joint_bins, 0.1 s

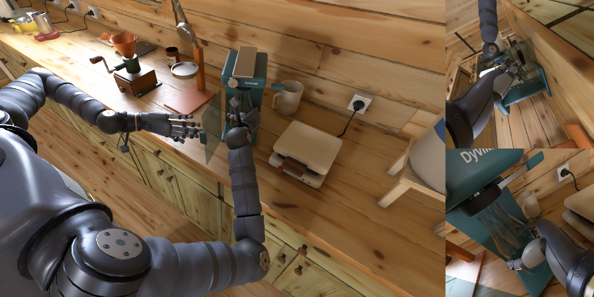R joints 38 26 -38 101 17 -49 103, 669 -64 110, 45 79 -42, 87 -50 0, 70, tips 16 2 124, 21 86 126, 5 88 125, -12 90 121, -28 84 110. L joints 74 54 -98 139 -10 -50 8, 492 79 120, 95 4 -30, -4 100 0, 30, tips 57 -103 75, 27 -143 98, 5 -154 102, -17 -145 98, -39 -121 88. Torso joints 705. Camera 116 -396 630, 53 40 -75, 60 -80 0

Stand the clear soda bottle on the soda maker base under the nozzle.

128 128 128 128 128 128 128 193 129 121 128 128 133 128 128 132 128 128 131 128 128 130 128 128 128 128 128 128 128 128 79 129 128 127 128 128 128 128 128 128 128 128 128 128 128 128 128
